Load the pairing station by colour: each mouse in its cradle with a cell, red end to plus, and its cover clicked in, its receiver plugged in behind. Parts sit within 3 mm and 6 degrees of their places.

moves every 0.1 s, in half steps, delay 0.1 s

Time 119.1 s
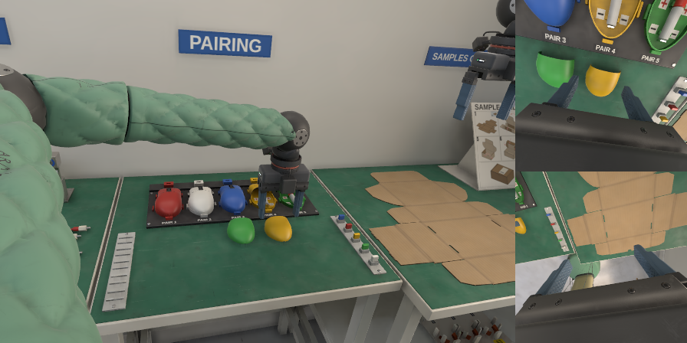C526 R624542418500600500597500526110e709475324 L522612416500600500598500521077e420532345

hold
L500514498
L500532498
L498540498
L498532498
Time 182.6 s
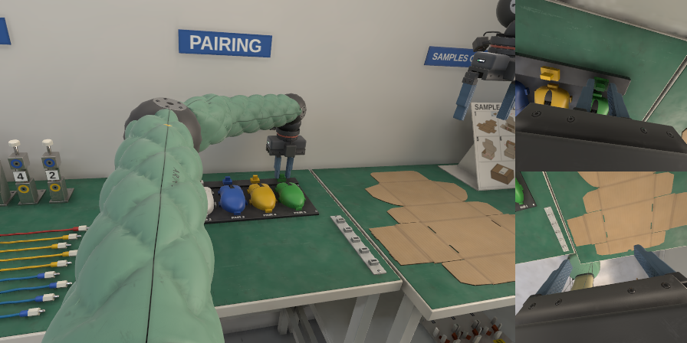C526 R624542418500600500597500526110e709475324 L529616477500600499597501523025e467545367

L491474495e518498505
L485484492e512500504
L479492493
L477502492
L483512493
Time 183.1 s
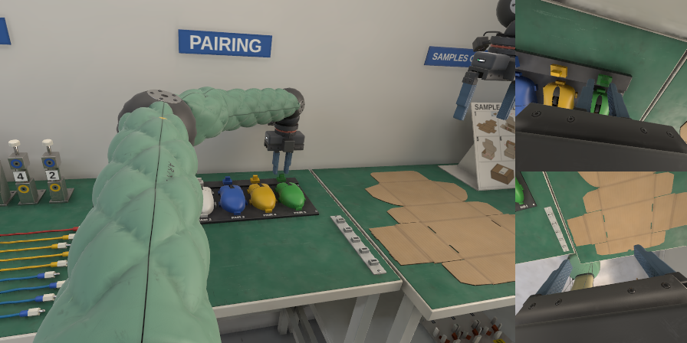C526 R624542418500600500597500526110e709475324 L527612476500600499597500523025e464542366

L491520495
L499524496
L499530496
L499532496
L499530496
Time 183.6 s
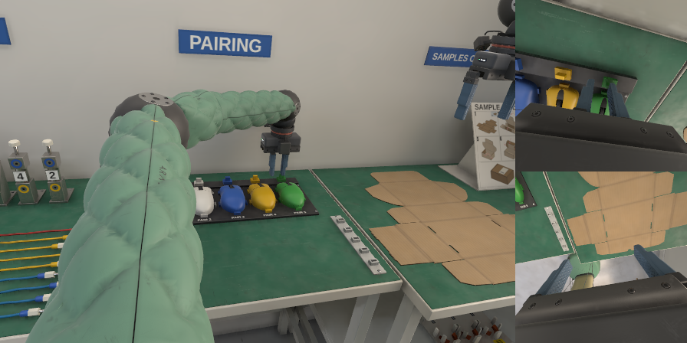C526 R624542417500600500597500526110e709475324 L525613476501600500597500523025e462543366

L499516496
L499504496
L499500496
hold
hold
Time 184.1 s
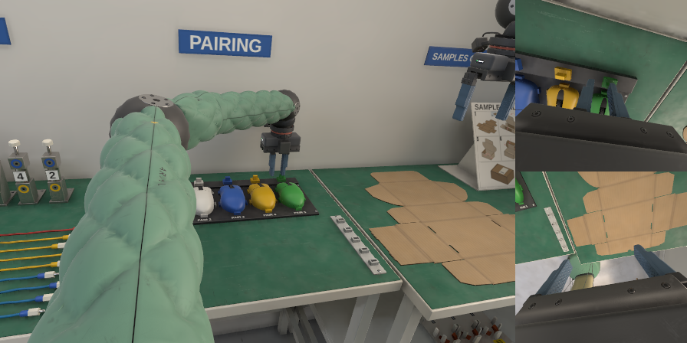C526 R624543418500600500597500526110e709475324 L525613476501600499597499523025e462543366

hold
hold
hold
L499498496
L499484496e523502506
L501464494e523492506
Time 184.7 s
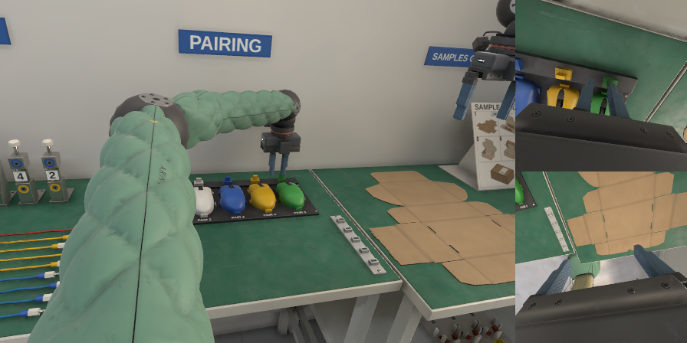C526 R624542418500600500597500526110e709475324 L525613476500600499597500523025e462543366

L505434481e508476499
L508418461e493462495
L513424429e464460484
L521444402e449464478
L525466386e445472476
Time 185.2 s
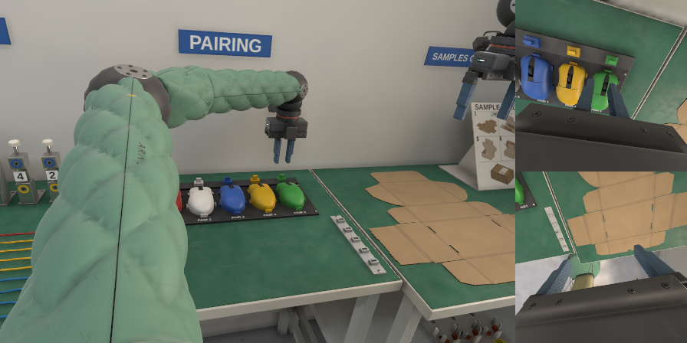C526 R624542418500600500597500526110e709475324 L527598466500600500597501523025e456533363

L528474379e449476476
L526478379e453482477
L528478379e459484478
L525480390e466486481
L520484406e478490487
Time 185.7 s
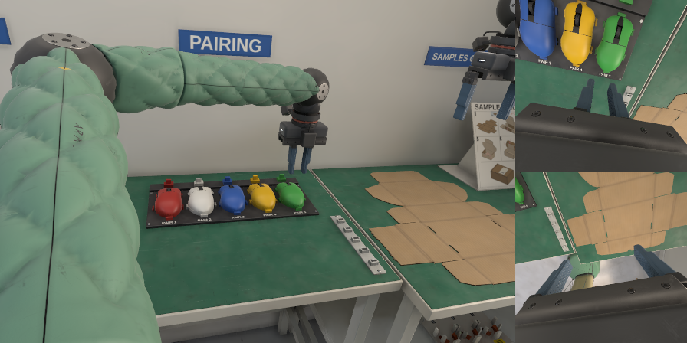C526 R624542418500600500597500526110e709475324 L534592436500600500597500523025e440524355

L514488433e491496495
L509492457e494502497
L503496478
hold
hold
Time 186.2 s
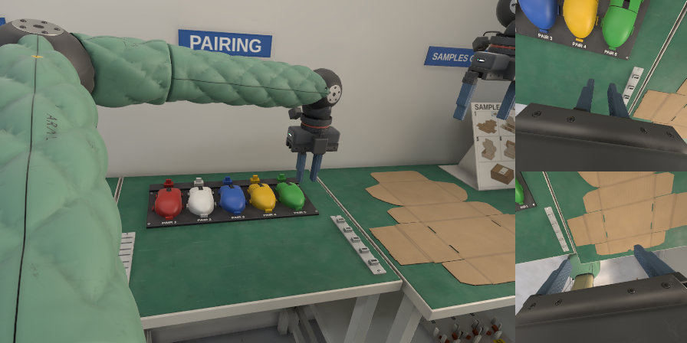C526 R624542418500600500597500526110e709475324 L537590424500600499597500523025e435520351

hold
hold
hold
hold
hold
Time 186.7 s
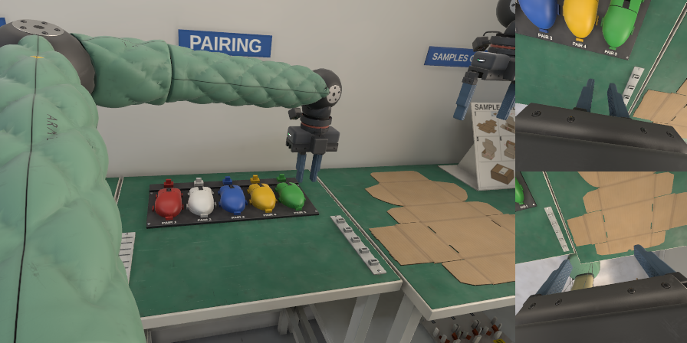C526 R624542418500600500597500526110e709475324 L537590424500600499597500523025e435520351

hold
hold
hold
